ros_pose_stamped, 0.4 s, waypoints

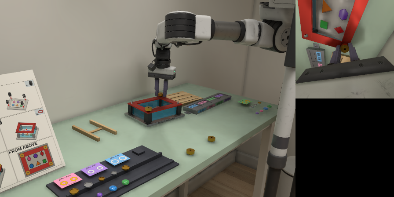R 671 80 72, 1 0 -100, 93 38 1, 24. Base. Camera -189 1127 499, 63 -71 -32, -74 -67 3
pose: {position: {x: 0.6706, y: 0.0805, z: 0.0718}, orientation: {x: 0.559, y: 0.829, z: 0.003, w: 0.002}}
gripper: {position: 0.0245}
base: {forward: 0.0000, left: 0.0000, turn_left: 0.000}

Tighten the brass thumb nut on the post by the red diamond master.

pose: {position: {x: 0.6712, y: 0.0797, z: 0.0728}, orientation: {x: 0.881, y: 0.473, z: 0.002, w: 0.003}}
gripper: {position: 0.0185}
base: {forward: -0.0001, left: 0.0000, turn_left: 0.000}
